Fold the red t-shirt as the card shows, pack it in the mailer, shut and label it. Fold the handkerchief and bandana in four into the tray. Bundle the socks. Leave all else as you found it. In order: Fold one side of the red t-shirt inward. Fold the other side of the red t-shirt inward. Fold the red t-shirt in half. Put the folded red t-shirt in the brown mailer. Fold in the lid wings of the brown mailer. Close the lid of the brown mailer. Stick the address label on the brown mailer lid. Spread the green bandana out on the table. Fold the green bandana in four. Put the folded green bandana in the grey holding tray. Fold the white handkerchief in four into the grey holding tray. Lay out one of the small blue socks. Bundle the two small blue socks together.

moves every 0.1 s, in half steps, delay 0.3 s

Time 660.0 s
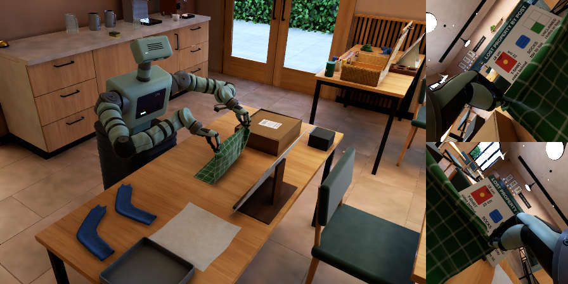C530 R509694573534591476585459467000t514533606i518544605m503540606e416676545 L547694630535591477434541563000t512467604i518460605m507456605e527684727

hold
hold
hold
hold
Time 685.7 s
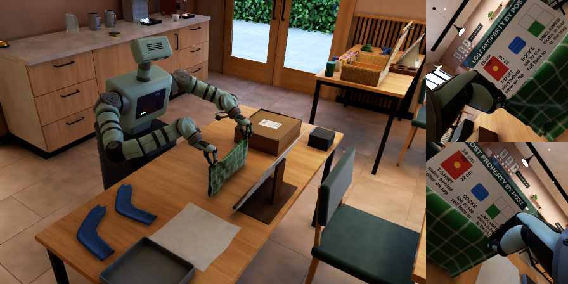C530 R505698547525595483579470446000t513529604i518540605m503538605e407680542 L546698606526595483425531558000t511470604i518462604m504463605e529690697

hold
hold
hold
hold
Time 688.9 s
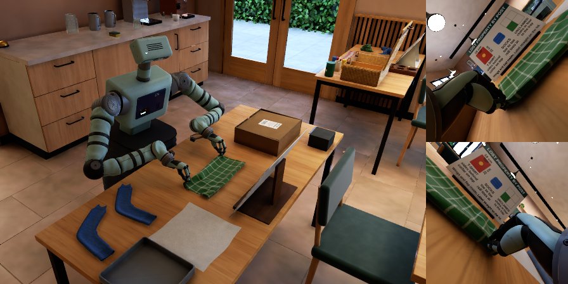C530 R476734567541587472572451451000t513529604i518539605m503538605e379707549 L517734627541587472431549553000t511470604i518462604m504463605e511715722

hold
hold
hold
hold
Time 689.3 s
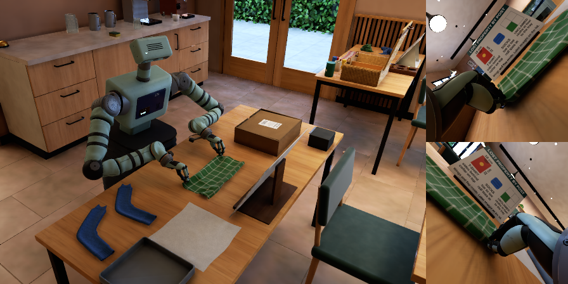C530 R475734568541587472572450451000t513529604i518540605m503538605e378707550 L516734627541587472431550553000t511470604i518462604m504463605e510715722

L501498501
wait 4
R494494503500498503500 L493496504501502501500e506494497
R490494507503496508500 L488494508506502505500e507494498
R483492512506496514500 L482492511509504511500
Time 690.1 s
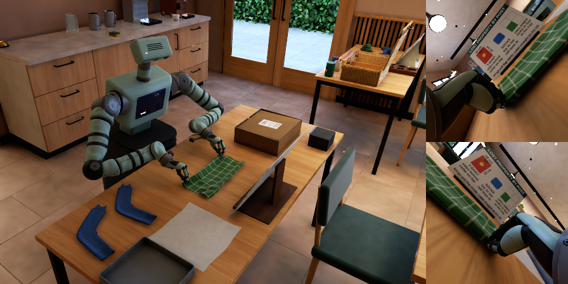C530 R475734568541587472572450451000t513529604i518540605m503538605e378707550 L517734627541587472431550553000t511470604i518462604m504463605e511715722

R478490515509494517500 L475490515513504515500
R475492518512496519500 L474492516515504516500
R475494518512498519500 L475496518513502518500
R475498518513498521500e507486493 L475498518515500519500
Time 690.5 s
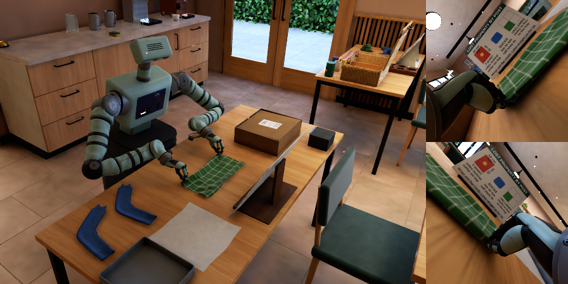C530 R473734570535591476577458452000t513529604i518540605m503538605e378705548 L514734629535591476430542557000t511470604i518462604m504463605e511714722

R477498516513500521500 L477498516515500519500
R481498512510500515500 L481498512510500515500
R486498509506500511500 L486498509507500510500
Ri497479487
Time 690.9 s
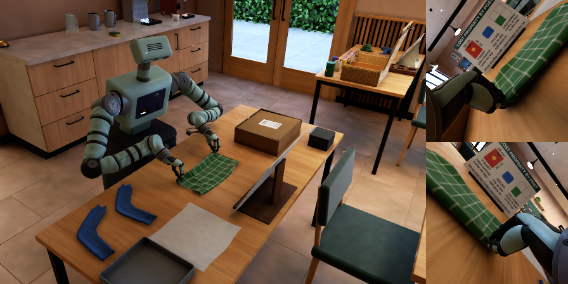C530 R467734574521597486583475450000t513529604i518540605m503538605e379702547 L508733633521597486426525562000t511469604i518462604m504463605e508717721

hold
hold
hold
L497496503
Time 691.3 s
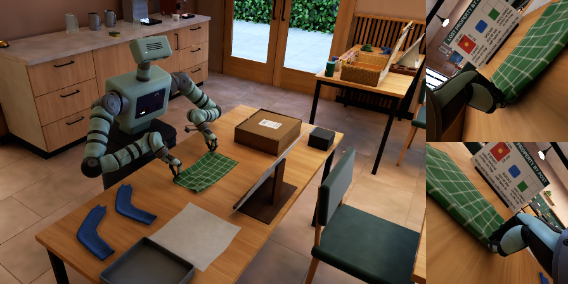C530 R464734575514598490584482449000t512529604i518539604m503539605e379702546 L505734635515598490424518563000t511469604i518462604m504462605e507718720

hold
R499498501
hold
L500500500502500504500
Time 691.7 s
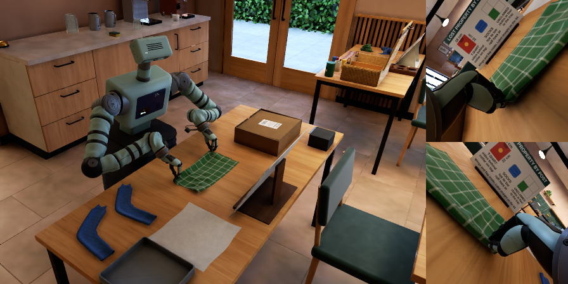C530 R464734575514598490584482449000t512529604i518539604m503539605e379702546 L505734635515598490424518563000t511469604i518462604m504462605e507718720

L503502500506500508500
L504504498508500512500e510496490
L503506497509498514500
L501504499507498510500
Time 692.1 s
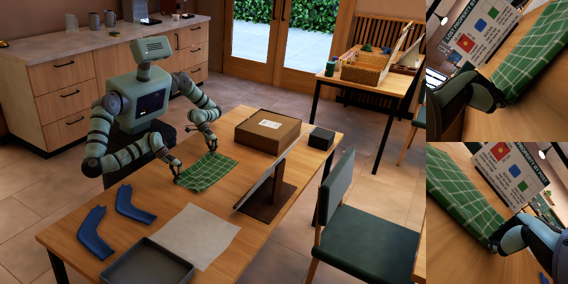C530 R464734575514598490584482449000t512529604i518539604m503539605e379702546 L505734635512599492424514563000t511469604i518461604m504462605e507718720

L500500500503500506500
hold
hold
hold
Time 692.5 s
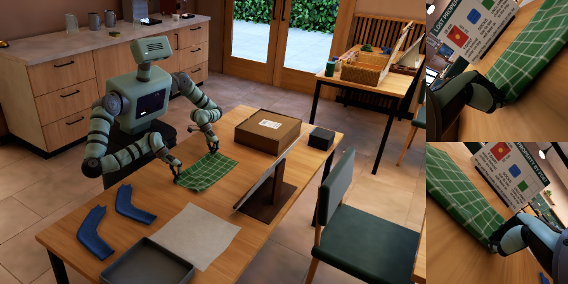C530 R464734575514598490584482449000t512529604i518539604m503539605e379702546 L506736635504600497423505563000t511469604i518461604m504462605e508718718

Lt504476489i497515492m501504496
Lt498511501i499492502m500491501
Lt496521501
Li499492502m499491500
Lt498512499i499492501m499491499
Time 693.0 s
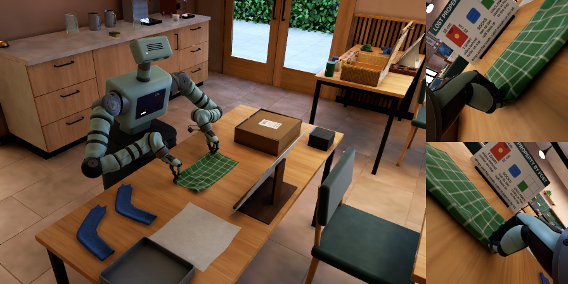C530 R464734575514598490584482449000t512529604i518539604m503539605e379702546 L506736635504600497423505563000t510470604i518460605m505459605e508718718

Lt500504499i500492501m500491499
Li500492500m500489500
Li500492500
Li500492499
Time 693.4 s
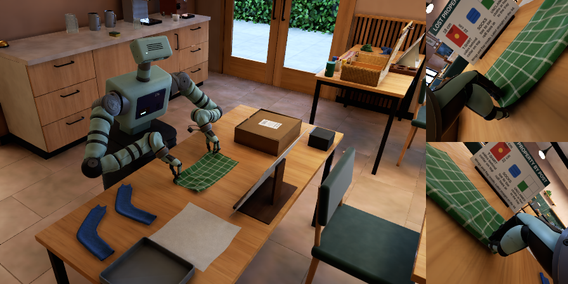C530 R464734575514598490584482449000t512529604i518539604m503539605e379702546 L506736635504600497423505563026t507488604i517450607m503448605e508718718

Li501492499
Li501491499
Li501492499
hold
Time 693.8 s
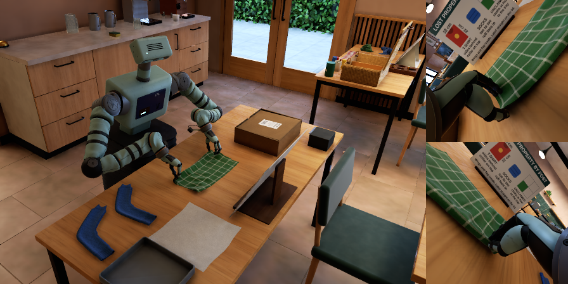C530 R464734575514598490584482449000t512529604i518539604m503539605e379702546 L506736635504600497423505563036t508488604i517440606m504440605e508718718

hold
hold
L499494501t505497500i500503500m500496500
L499488501501500501500t505494500i500502500m500501500
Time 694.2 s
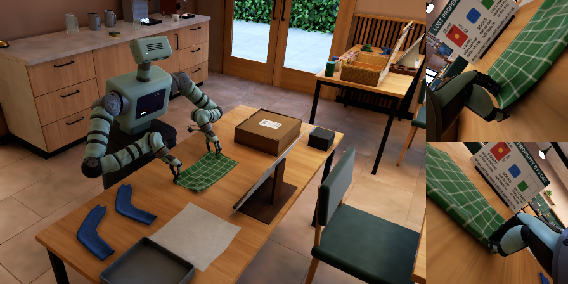C530 R464734575514598490584482449000t512529604i518539604m503539605e379702546 L506736635504600497423505563040t508488604i518433605m504440605e508718718

L497482500t504497500m500497500
L497478500502500504500t502498500i500501500m500501500
L500476500t501501500i500502500m500497500
L500476500503502503500
L499480501503502503500
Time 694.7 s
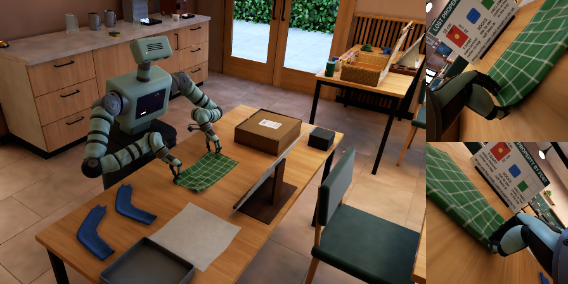C530 R464734575514598490584482449000t512529604i518539604m503539605e379702546 L506733635503600498423504563036t512485604i518435605m504438605e509718716

L499486501501500501500
L499492501
hold
hold
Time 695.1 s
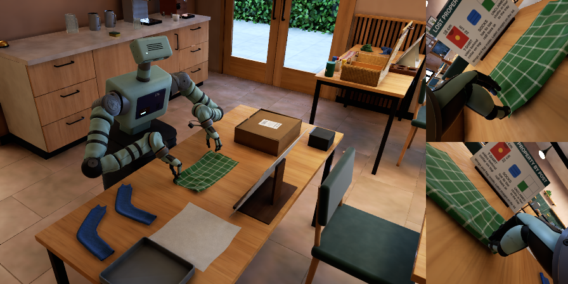C530 R464734575514598490584482449000t512529604i518539604m503539605e379702546 L506729635500600500423501564037t513485604i518436605m504436605e510717713

L496498502t500499500m500501500
L494500503t500491499i500505499m500503499
L493504504t500498500i500501500m500501500
L492506506501500501500t500491499i499506499m500503499
L490508507t500503501i500499501m500500501
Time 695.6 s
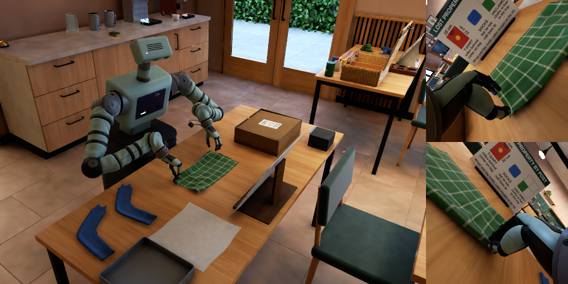C530 R464734575514598490584482449000t512529604i518539604m503539605e379702546 L505729635500600500423500564036t513485604i518437605m504436605e510718713

L492508506
L493504504
L494502503
L496502502
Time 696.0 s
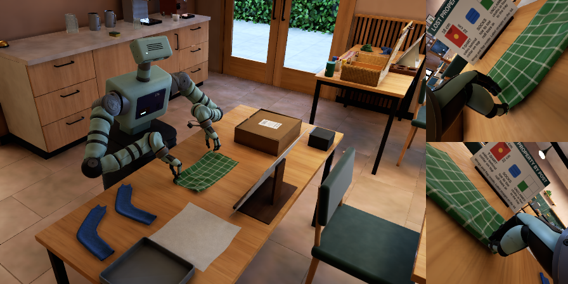C530 R464734575514598490584482449000t512529604i518539604m503539605e379702546 L504731636500600500423500564029t513480604i518440605m504438605e509719715

L499504501
L499508501
L499514501
L499516501
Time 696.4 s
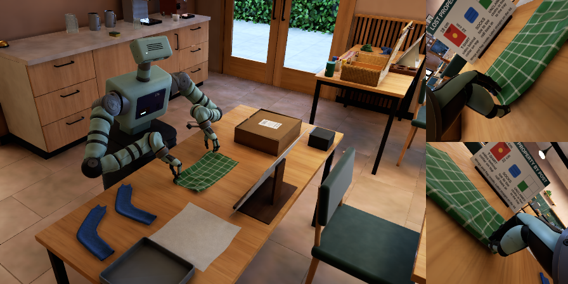C530 R464734575514598490584482449000t512529604i518539604m503539605e379702546 L503733636500600500423499564033t513483604i518438605m504438606e508719716

L499514501
L499510501
L499506501
hold
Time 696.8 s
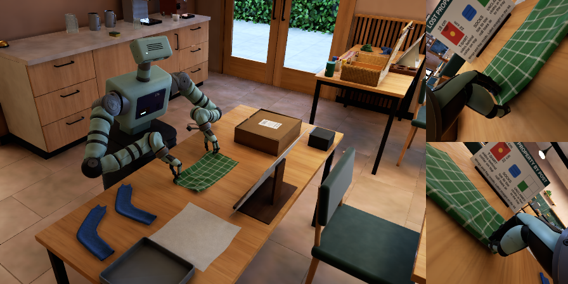C530 R464734575514598490584482449000t512529604i518539604m503539605e379702546 L503737636500600500423499564033t513483604i518438605m504438606e507719717

hold
hold
hold
hold
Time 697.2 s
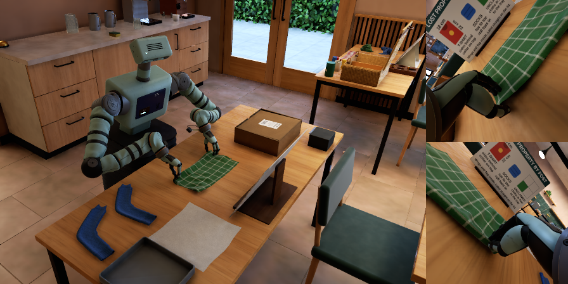C530 R464734575514598490584482449000t512529604i518539604m503539605e379702546 L503737636500600500423500564033t513483604i518438605m504438605e507719718

Lt500495500i500505500m500505500
hold
Lt500495500i500506500m500505500
Lt500496500i500506500m500505500
Lt500496500i500506500m500505500
L499502501t500496500i500506500m500505500
Lt500496500i500506500m500505500
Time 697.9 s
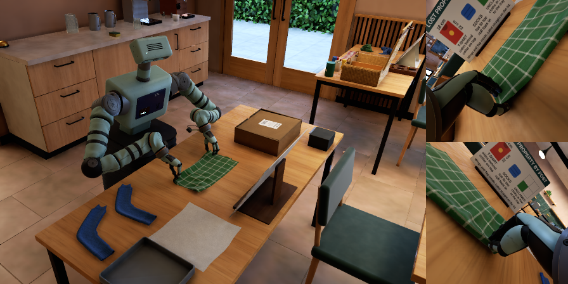C530 R464734575514598490584482449000t512529604i518539604m503539605e379702546 L503737636500600500423500564023t513479604i518443606m504443605e507719718

Lt500496500i500506500m500505500
Lt500496500i500507500m500505500
Lt499495500i500507499m500505500
Lt499495500m500505500
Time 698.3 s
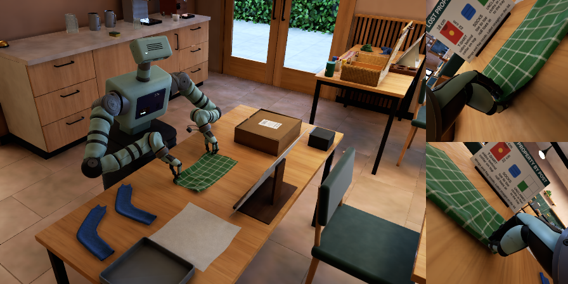C530 R464734575514598490584482449000t512529604i518539604m503539605e379702546 L503737636500600500423500564011t513474605i518450606m504450605e507719718

Lt500495500i500501499m500505500
Lt500493499m500506499
Lt500491497i499506498m500503498
Lt502478491i498515494m500507496
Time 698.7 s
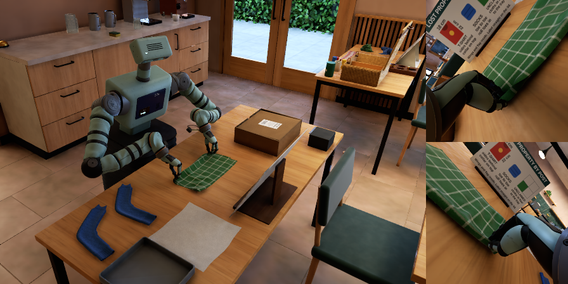C530 R464734575514598490584482449000t512529604i518539604m503539605e379702546 L503737636500600500423500564004t513471605i518454606m504454606e507719718

L500502503t504467482i498523489m501511493
Lt505466480i499523487m501511494
L500500500
L500502500i499521488
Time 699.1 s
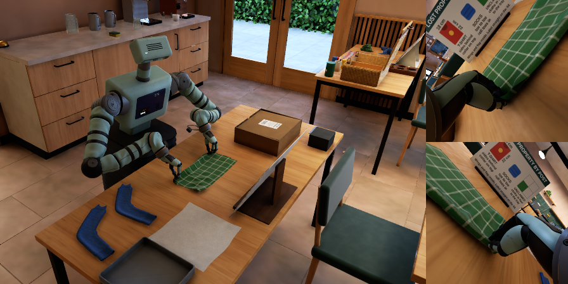C530 R464734575514598490584482449000t512529604i518539604m503539605e379702546 L503737636500600500423500564000t512467604i516456605m503457604e507719718

L500502500
hold
L500502500
hold
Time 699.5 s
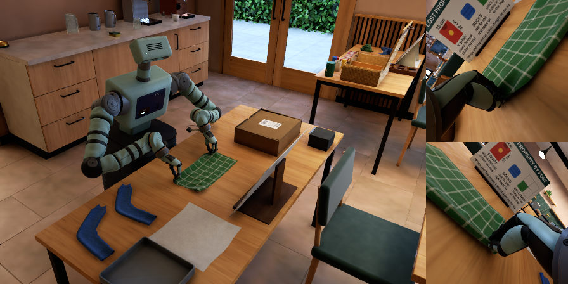C530 R464734575514598489584482449000t512529604i518539604m503539605e379702546 L503738636500600500423500564000t512465603i517457605m503459603e507719718

hold
L500502500
hold
L500502500
hold
L500502500
hold
hold
L501502501
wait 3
R501492501504500504500 L503490500497498497500
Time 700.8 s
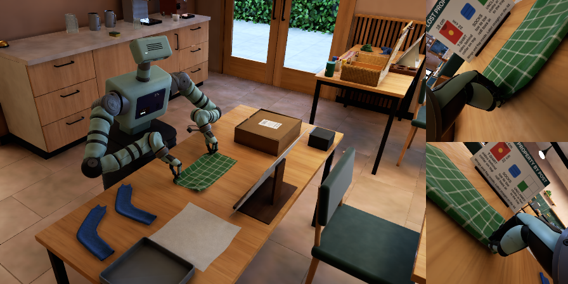C530 R464734575514598490584482449000t512529604i518539604m503539605e379702546 L504738636500600500423500564000t513465603i517457605m503459603e507719718

R504484498507500510500 L506476497496498496500
R506474497509500511500 L511460494494500492500
R508466497509500511500 L514448491494500489500i498523487
R517456491502500504500i497478487 L521440487494500489500
R523448484497500497500 L528440482493500490500
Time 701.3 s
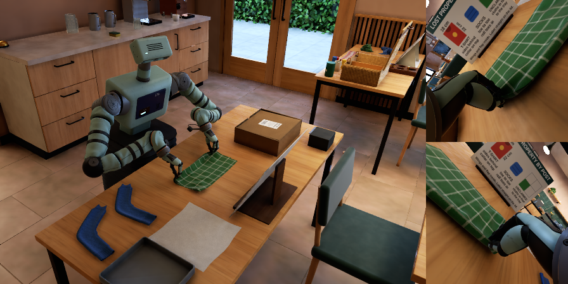C530 R465731575509599494585489448000t512529604i518539604m503539605e382700545 L506733635503600497423504563000t513465603i517457605m503459604e508719716

R532444478494500492500 L532442478491500489500e527474474
R539440473492500488500i497479486 L535442475491500489500
R542440473491500486500t505534482 L539444473493500490500
R542442473492500488500i497479487 L539444473493500490500
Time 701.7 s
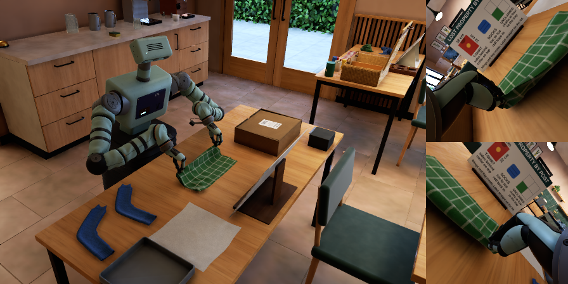C530 R470720571510599493585488448000t512529604i517538604m503539605e387694542 L512720631511599492423514563000t513465603i518457605m503459603e513715710

R540442472492500488500 L539442473494500489500
R540442472491500489500 L540442475494500489500
R542446473493500490500 L542446473493500490500
R543450472493500490500 L543452472493500490500
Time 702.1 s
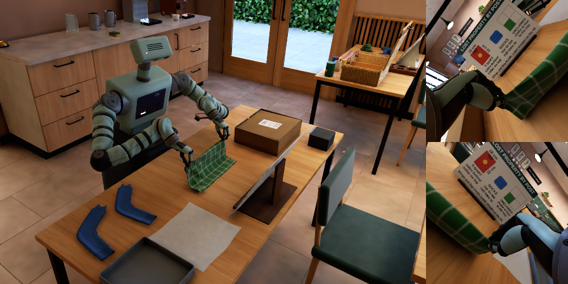C530 R480708565519597488583478449000t512529604i517538604m503539605e393689541 L521708624519597487425523562000t513465603i518457605m503459603e519709704

R546464469494500492500 L546464469494500492500
R547478467497500494500 L547476467
R551484466498500496500e528490505 L550484464496500496500
R553488464497500494500e530490506 L551488463496500496500
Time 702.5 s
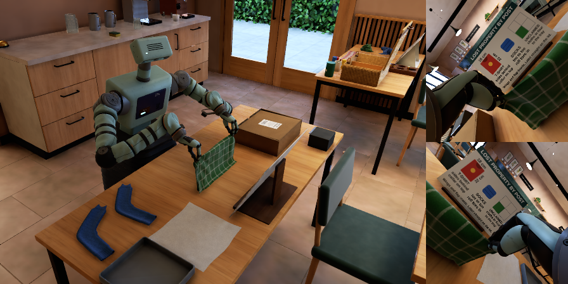C530 R491698557525595483582470450000t512528604i517537604m503539605e399685541 L532699617525595483427530561000t513465603i518457605m503459603e523703699

R554490463 L554490463
R555492461 L557492463497500497500
R553494464498500496500 L553494464
R547494467 L547496467497500497500
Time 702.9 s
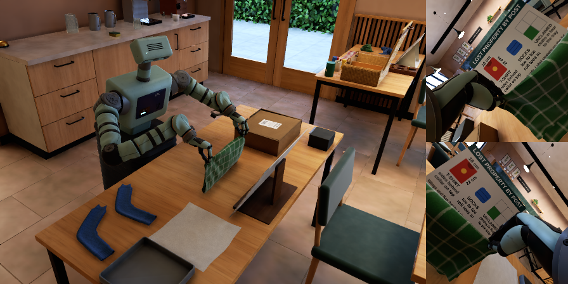C530 R503695549527595482581468451000t512528604i517537604m503539605e406683542 L544696608526595482427532560000t513465603i518457605m503459603e525699695

R537494475 L537496475
R526498484 L525496482
R511498491 L511498491
R501498499
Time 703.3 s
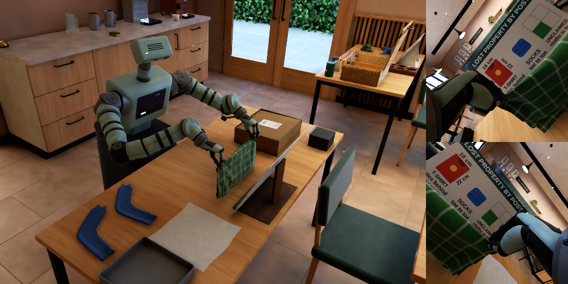C530 R514695541528594482580467451000t512529604i517537604m503539605e413681545 L555695601528594481427533560000t513465603i518457605m503459603e526695690

hold
hold
L499496501
hold
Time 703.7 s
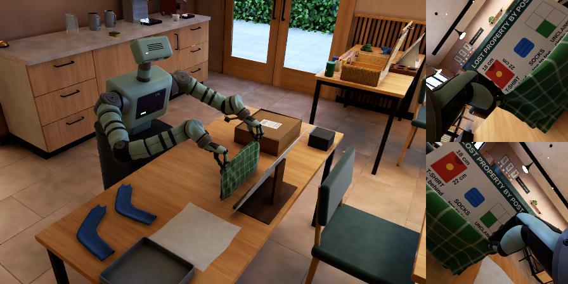C530 R516695540528594481580466451000t512529604i517537604m503539605e414681545 L557695600528594481427534560000t513465603i518457605m503459603e526695690

hold
hold
hold
hold
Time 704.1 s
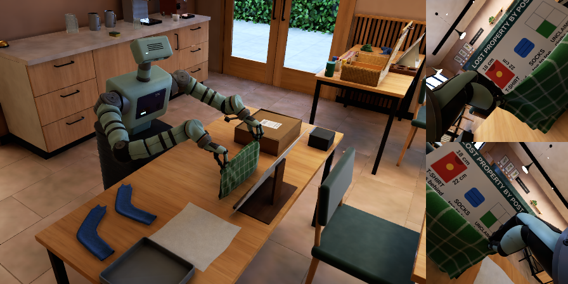C530 R516695540528594481580466451000t512529604i517537604m503539605e414681545 L557695600528594480427534560000t513465603i518457605m503459603e526695690

hold
hold
hold
hold
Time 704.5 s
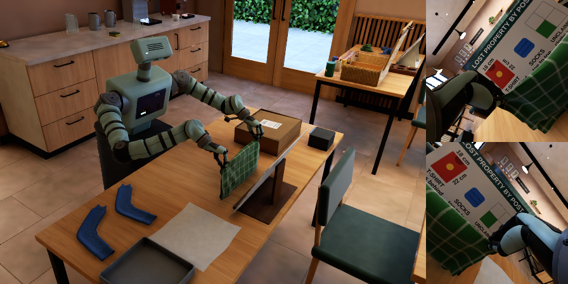C530 R516695540528594481580466451000t512529604i517537604m503539605e414681545 L557695600528594480427534560000t513465603i518457605m503459603e526695690

hold
hold
hold
hold
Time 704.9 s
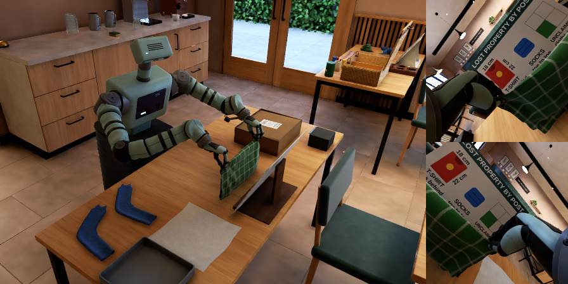C530 R516695540528594481580466451000t512529604i517537604m503539605e414681545 L557695600528594480427534560000t513465603i518457605m503459603e526695690

R490502505 L492500506
R482508511 L483506512
R475512515 L477512516e499508516
R468518520497500500500 L471516522501500499500
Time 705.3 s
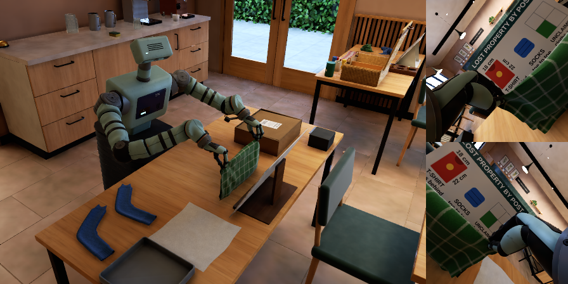C530 R515696540528594481580466451000t512529604i517537604m503539605e413682545 L556696600528594480428534560000t513465603i518457605m503459603e526695690

R464524524 L465522525
R463528525499500499500 L461526527499500499500
R461530527 L461530527
R461530527499500499500e469522498 L463532525498500496500
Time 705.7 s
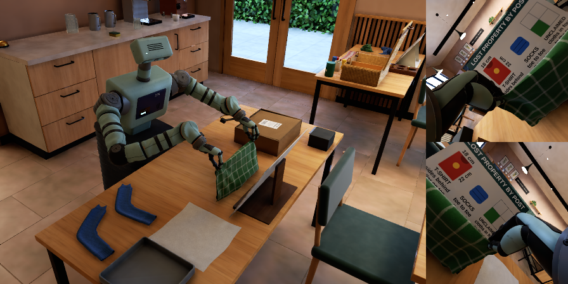C530 R509700544529594480580465451000t512529604i517537604m503539605e408686544 L550700604529594481428535560000t513465603i518457605m503459603e525698695

R463530525498500496500e470520500 L463532525498500496500
R463532525498500496500 L463532525499500499500
R463532525 L463532525499500499500
R465532525499500499500 L463532525
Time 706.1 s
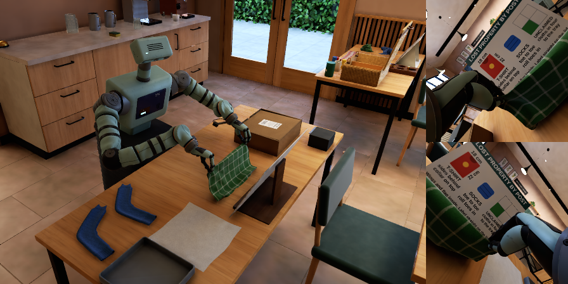C530 R501708550531593479579463452000t512529604i517537604m503539605e400691544 L542708610531593479429537559000t513465603i518457605m503460603e521705701

R465534525497500497500 L464534524499500499500
R465534525 L464534524498500496500
R464534524499500499500 L464534524498500496500
R464536524497500497500 L464534524497500497500e481514529
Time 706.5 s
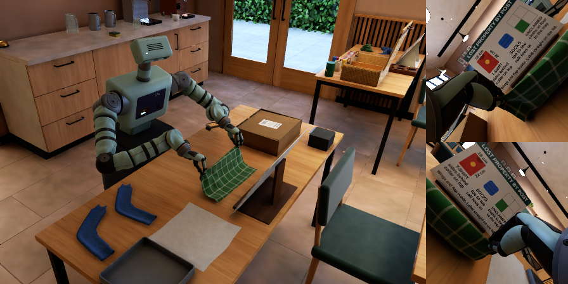C530 R493716555533592477578460452000t512529604i517537604m503539605e393698545 L534716615532592478429539559000t513465603i518457605m503460603e517711708

R467536524498500496500 L464536524497500497500
R467536524498500496500e471520511 L467536524498500496500
R464534524497500497500e471520511 L465534525
R463532525e472520512 L464532524499500499500
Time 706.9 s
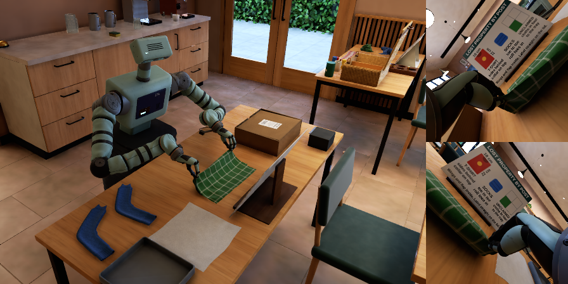C530 R486724561535591476578458453000t512529604i517537604m503539605e386704548 L527724621535591476430542558000t513465603i518457605m503460603e512715715

R465526525e475518512 L465526522
R468522522e476514511 L468520522
R475516518e482510508 L474516519
R482508513e489506506 L481508515
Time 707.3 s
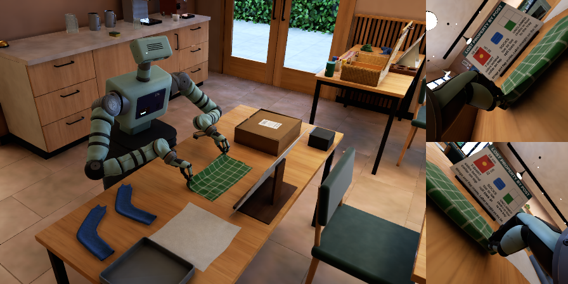C530 R478731566536590475577456454000t512529604i517537604m503539605e379708550 L519731626536590475431544558000t513465603i518457605m503460603e506719721

R488502508 L490502507
hold
R499498501
L499498501
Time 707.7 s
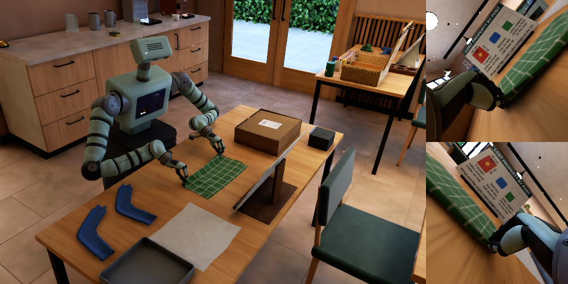C530 R474734569536590475577456454000t512529604i517537604m503539605e376709552 L515734629536590475431544558000t513465603i518457605m503460603e504720724

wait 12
R501500501506502508500 L500502500507500510500
R501504501512502517500 L500504500512500517500
R500502500508500512500 L499502499508500512500
L497498500
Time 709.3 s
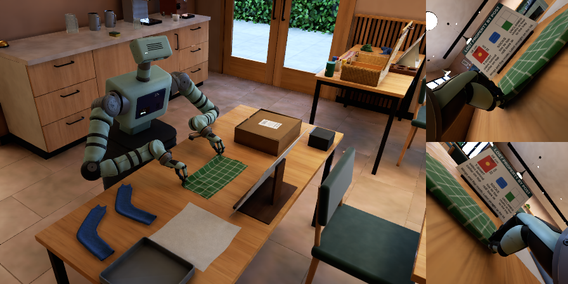C530 R474735569533591477578459452000t512529604i517537604m503539605e377710552 L515735629533592477430540559000t513465603i518457605m503460603e504720723

hold
R499496501
hold
hold
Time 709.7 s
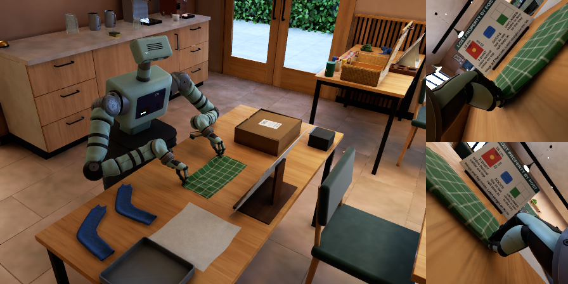C530 R474735569528594480580465451000t512529604i517537604m503539605e378709551 L515735629528594481428534560000t513465603i518457605m503460603e504721722

hold
Rt498500500i500506502m501509501
Rt496486501i499508503
Ri499508502m500509500
Rt498489500i500508502m500509500
Ri500508502m500509499
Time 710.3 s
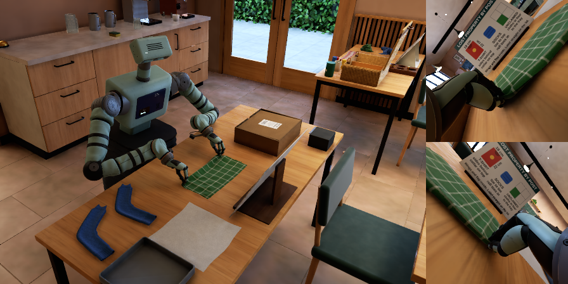C530 R474735569528594480580465451003t511527604i517541605m504544606e378709551 L515735629528594481428534560000t513465603i518457605m503460603e504721722

Ri500508502m500510500
Ri500508502m500508500
Ri500508501
Ri500508501
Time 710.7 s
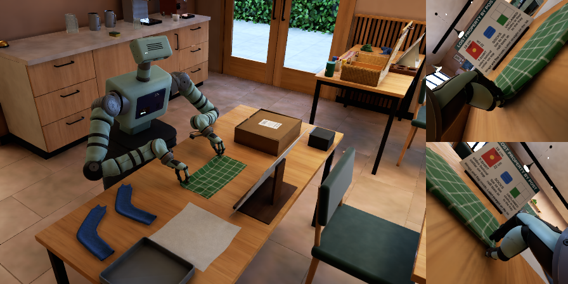C530 R474735569528594480580465451022t509516604i517548607m504554605e378709551 L515735629528594481428534560000t513465603i518457605m503460603e504721722

Ri501508501
Ri501508500
Ri501508500
Ri500508500 Lt501484493i499510495m500495501
